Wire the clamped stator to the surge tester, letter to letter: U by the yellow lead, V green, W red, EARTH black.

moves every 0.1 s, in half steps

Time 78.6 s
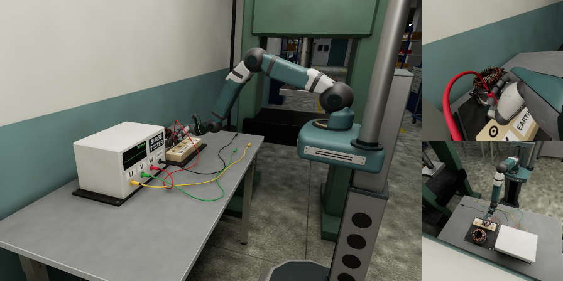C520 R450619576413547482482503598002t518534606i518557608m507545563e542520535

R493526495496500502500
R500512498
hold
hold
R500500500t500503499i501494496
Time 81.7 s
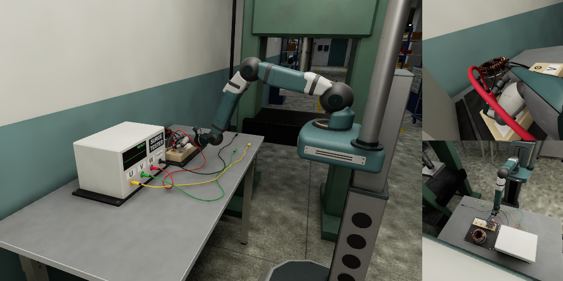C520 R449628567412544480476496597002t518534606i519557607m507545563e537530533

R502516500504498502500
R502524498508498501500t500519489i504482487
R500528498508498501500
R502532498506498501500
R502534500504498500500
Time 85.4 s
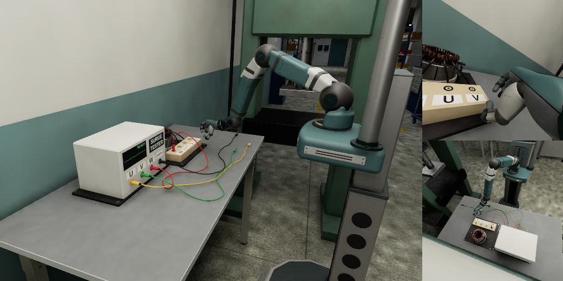C520 R486627608448583518461458582014t517526606i517568608m506543574e556517551

R549504568521494468500
R548504566519494468500
R550504566519494468500
R552504565517494468500
R554506565517492466500
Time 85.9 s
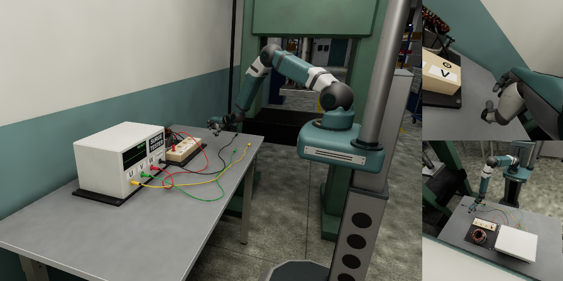C520 R501628627474591532443458571014t517526606i517568608m506543574e562517557

R554504565517492466500
R554504565515492466500
R556504565515492466500
R556504565515490466500
R558506565513490467500
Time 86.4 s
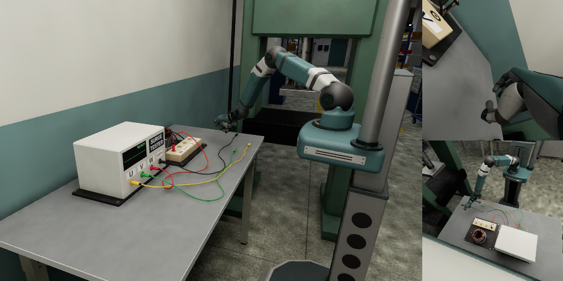C520 R514629642496590543428467561014t517526606i517568608m506543574e568519563

R560508563511490467500
R560508563511488467500
R562510562511488467500
R560514561509488467500
R556516557509488469500
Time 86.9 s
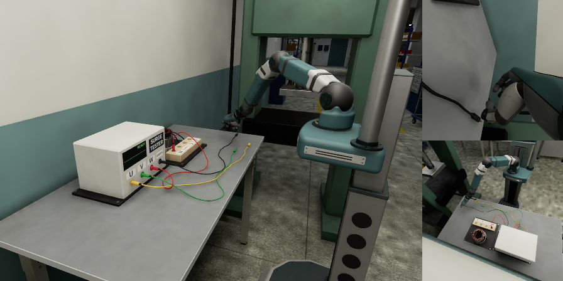C520 R529631659517584552415485551014t517526606i517568608m506543574e574524568

R549522548508490475500
R540526538506492479500
R529528525503494486500
R517528514501496492500
R509518507
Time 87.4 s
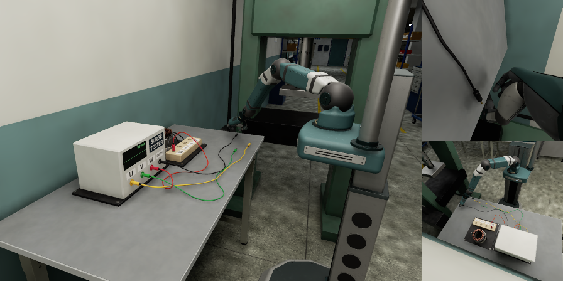C520 R540638669528577558410500543014t517526606i517568608m506543574e578533572

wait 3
R500500500500500500500
hold
hold
R500506500498502500500
R500512498496502502500
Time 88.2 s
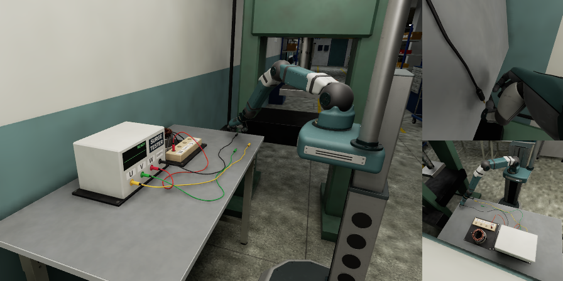C520 R540640670528577557410500544014t517526606i517568608m506543574e578534573

R500518498496502502500
R500522500496502502500
R500526500
R500528500t500505500i500495500
R500520500
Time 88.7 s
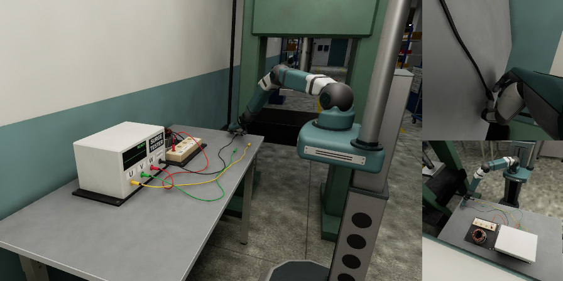C520 R541645669528579555411500545013t517527606i517567608m506543574e578539574

R500512500i500495500
R500506500i501495500
Rt500501500i500495500
Rt500501500i500495500
R500504498498502500500t500503500i500495500
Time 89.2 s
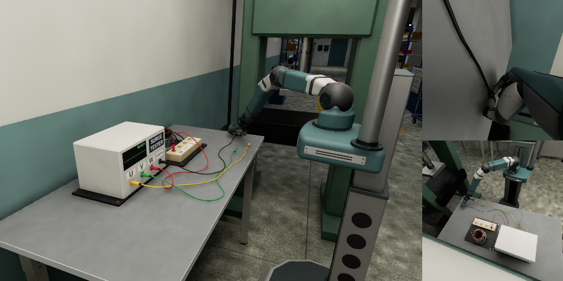C520 R540647670528578555411500545004t517532607i518559608m506543574e577540574

R502502498494504503500t500503500i500495500
R502502500488508505500t500501500i500497500
R502504500487512507500t501501499i501498499
R502504500485514509500t501503497i501497497m500500497
R502504500485514509500t501503498
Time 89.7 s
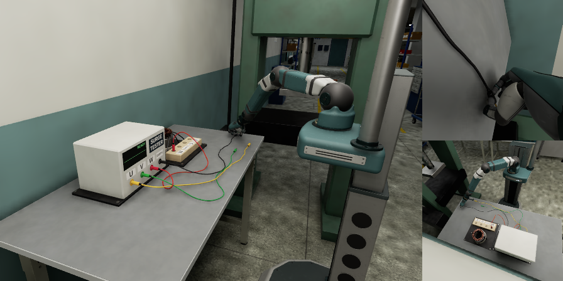C520 R540647669528584546415499552002t518533606i519558608m506543573e578540574

R500502500487512507500t500504498i500495498m500500497
R500502500490508505500t500503499m500500497
Rm500500497
Rm500500497
hold
R502500500t500504498m500500497
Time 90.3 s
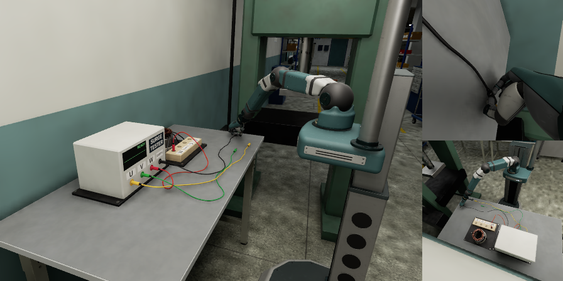C520 R540647669527588538418500557002t518534606i518557608m506544568e578541574

R502490500t500508497i501492496
R500474500t500510495i502489494m500500497
R496452496500502502500t500507497i501492496m500501498
R489438489499504506500t500504498i501495497m500501498
R471438473497508514500m500501498
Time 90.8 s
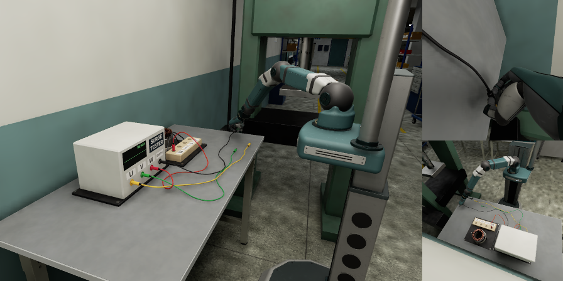C520 R540639668526589538419499558002t518534606i518557608m506544564e578533573

R455446454496512522500
R444460443495516529500
R440472439493518531500
R440480437493516531500i501494497
R440482435493516531500
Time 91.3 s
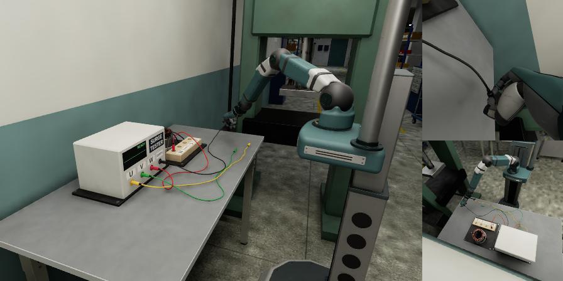C520 R527630656511594532428485568002t518534606i518557608m506545563e573520566

R438484436491516533500
R438486438489516533500
R438488438489514531500t500505498i501493496
R440488435487512531500t501506497
R440486435487512531500t500505498
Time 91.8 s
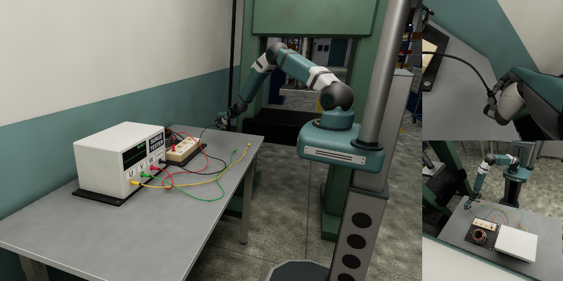C520 R511626639487596524444473578002t518534606i518557608m506545563e568514560

R438486436487512533500t500504499i501494497
R438488438485512534500t500505498i501493496
R440488437485510532500t500504499i501495497
R440488437483510532500t500504498
R440490435483510532500
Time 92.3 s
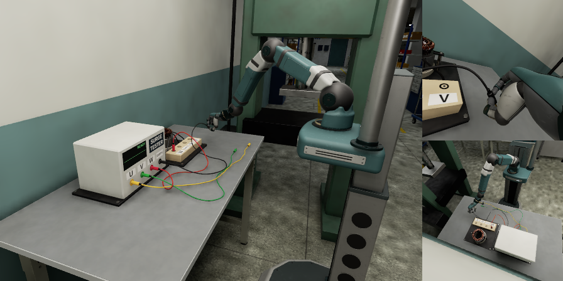C520 R494622621460590513462470588002t518534606i518557608m506545563e561511553

R438490438481508532500
R440490437481508530500i501494496
R440490437481506530500i501494497
R440490437481506530500
R440492437479506530500
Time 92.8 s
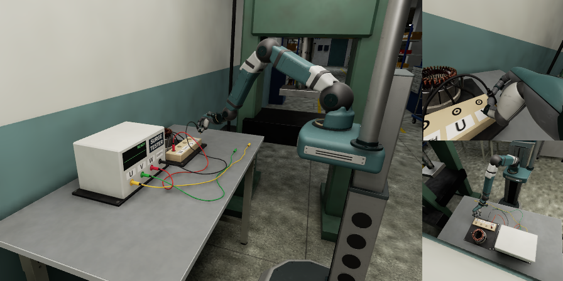C520 R478619605437578502476477594002t518534606i518557608m506545563e555512547

R440492439477506530500
R440494439477506530500
R440496439477504528500
R444504441476504526500
R449510447478502524500
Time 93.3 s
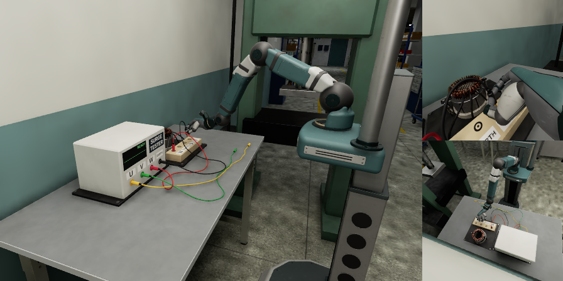C520 R462617590420559491484493598002t518534606i518557608m506545563e548515541

R458520456482502520500
R467528465485502515500
R478532478491500509500
R489528489494500505500
R498518496498500502500
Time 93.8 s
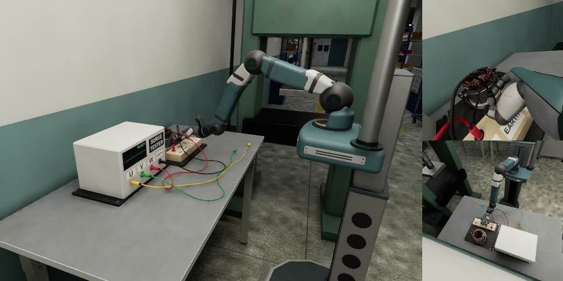C520 R455623582413548486485502599002t518534606i518557608m506545563e542524539

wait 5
R500500500
hold
hold
R500502500500500496500
R502502502499500494500
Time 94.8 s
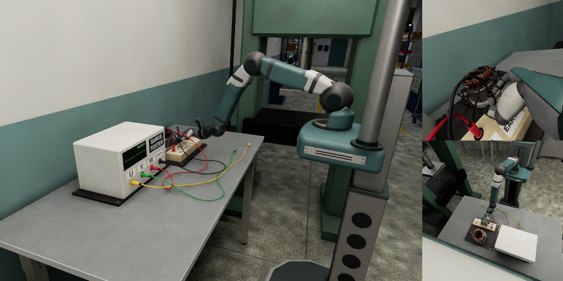C520 R455624582413547486485502599002t518534606i518557608m506545563e542524539

R502502502499498494500
R502504502499498494500
R500506500
R500508500
R502510500500500500500
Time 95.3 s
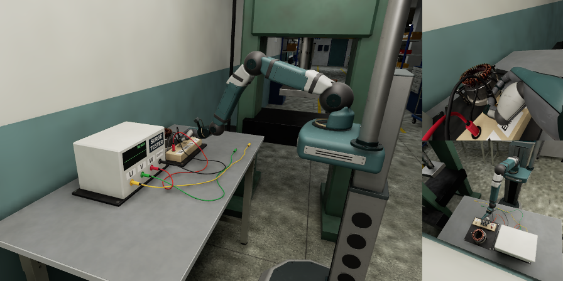C520 R455626582415551485484503599002t518534606i518557608m506545563e542524539

R502510500
R500512500
R500514500
hold
Rt500504499i502493496
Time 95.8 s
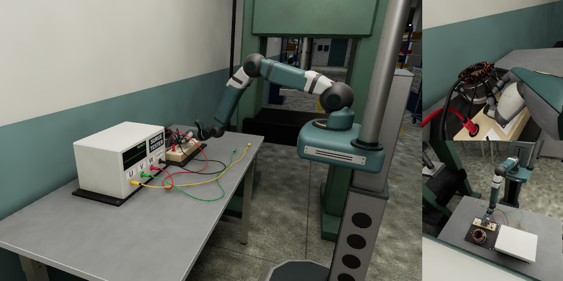C520 R455628582415551485484503599002t518534606i518557608m506545563e542526539

Rt500505498i502492495
Rt500506498
R500504500t500507497i501491494
Rt500509496i501490493
R500506500t500513494i502486491m500500501
